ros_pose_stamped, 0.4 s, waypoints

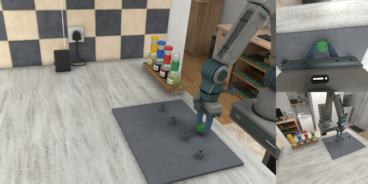R 436 42 40, 0 0 -100, 0 100 0, 41. Camera 961 712 603, -32 -82 -47, -94 33 6
pose: {position: {x: 0.4357, y: 0.0421, z: 0.0396}, orientation: {x: -0.002, y: 1.000, z: -0.002, w: 0.001}}
gripper: {position: 0.0413}

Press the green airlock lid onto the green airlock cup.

pose: {position: {x: 0.4269, y: -0.0201, z: 0.1052}, orientation: {x: -0.002, y: 1.000, z: -0.002, w: 0.001}}
gripper: {position: 0.0312}
